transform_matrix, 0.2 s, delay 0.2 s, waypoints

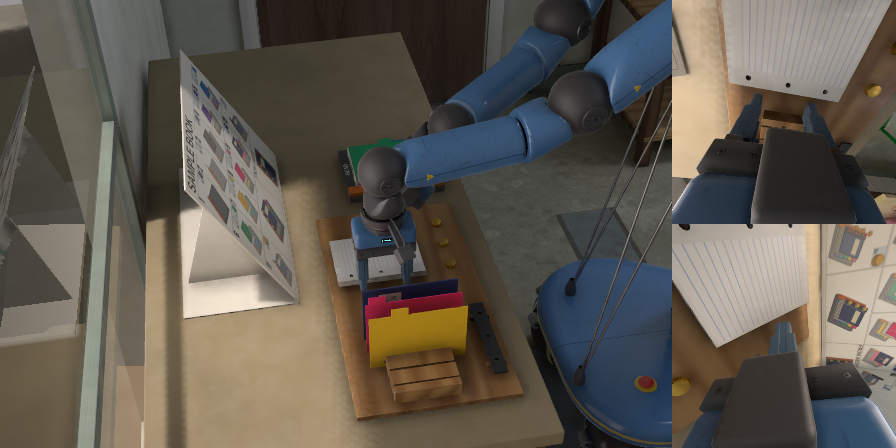R 688 154 45, 64 6 -77, 77 0 64, 0. L 687 298 42, 0 -3 -100, -100 -1 0, 60. Base. Camera 877 1413 1109, -8 -76 -64, -99 14 -5
right matrix: -0.040 0.767 0.641 0.688 0.998 0.003 0.058 0.154 0.042 0.642 -0.765 0.045; gripper: 0.000
left matrix: 0.008 -1.000 -0.002 0.687 -0.999 -0.008 -0.031 0.298 0.031 0.003 -1.000 0.042; gripper: 0.060
base: 0.000 0.000 0.000

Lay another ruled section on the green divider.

right matrix: -0.042 0.766 0.641 0.688 0.998 0.005 0.060 0.158 0.043 0.642 -0.765 0.038
left matrix: 0.008 -1.000 0.005 0.688 -0.999 -0.008 -0.037 0.293 0.037 -0.005 -0.999 0.035
